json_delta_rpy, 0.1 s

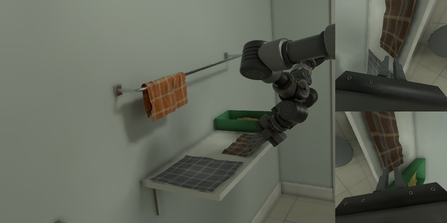R 537 -150 870, 75 1 -66, 66 -1 75, 17. L 534 50 869, 76 0 -65, -65 0 -76, 13. Base. Camera 41 1253 1339, 57 -79 -23, -82 -56 -12

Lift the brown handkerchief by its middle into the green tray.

{"right": {"position": {"x": 2.3, "y": 0.5, "z": 5.2}, "rotation": {"roll": 1.0, "pitch": 1.9, "yaw": -1.0}, "grip": 0.19}, "left": {"position": {"x": 0.6, "y": 4.0, "z": 1.9}, "rotation": {"roll": -0.5, "pitch": 0.7, "yaw": -1.0}, "grip": 0.16}}
